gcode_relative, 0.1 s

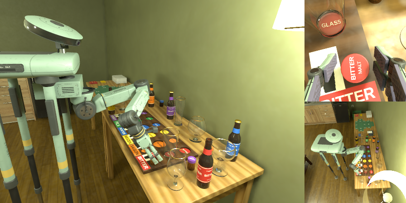R 560 -291 62, 53 -6 -84, -11 -99 0, 60. Base. Camera 310 -991 602, 29 90 -33, 95 -30 2

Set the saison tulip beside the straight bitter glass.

G4 P0
